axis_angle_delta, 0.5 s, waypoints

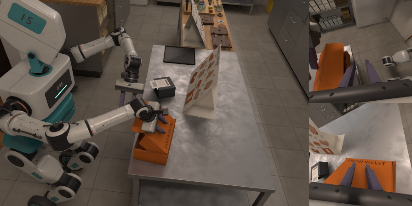R 658 12 149, 33 48 -81, 3 -87 -50, 36. L 466 9 166, 2 -58 -82, -100 -4 0, 36. Base. Camera 785 -789 1023, -16 73 -67, 96 26 5

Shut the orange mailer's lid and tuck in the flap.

right position: -0.6 -0.1 -1.1; rotation: 0.25 0.86 -0.45 0.4; gripper: 3.6
left position: 1.0 -0.1 -1.7
base: 0.0 0.0 0.0
